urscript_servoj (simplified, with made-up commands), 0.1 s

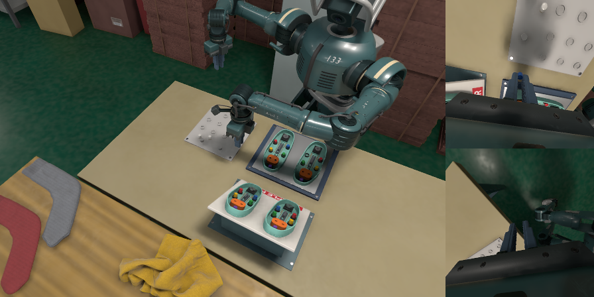R joints 95 83 -76 127 -77 105 -45, 321 -338 117, -1 0 -100, -100 -2 1, 15. L joints 97 15 -91 81 97 -92 0, 495 27 79, 1 0 -100, -91 -41 0, 10. Torso joints 260. Base. Camera 948 561 897, -37 -52 -77, -81 59 -1
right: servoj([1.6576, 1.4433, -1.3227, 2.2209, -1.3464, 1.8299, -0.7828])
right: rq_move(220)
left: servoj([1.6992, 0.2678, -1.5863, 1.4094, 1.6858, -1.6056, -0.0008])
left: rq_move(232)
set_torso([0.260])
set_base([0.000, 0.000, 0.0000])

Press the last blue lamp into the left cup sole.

right: servoj([1.6527, 1.4460, -1.3262, 2.2240, -1.3520, 1.8236, -0.7841])
left: servoj([1.7133, 0.4448, -1.5762, 1.6938, 1.7066, -1.6110, 0.1082])
left: rq_move(255)
set_torso([0.262])
set_base([0.000, 0.000, -0.0001])
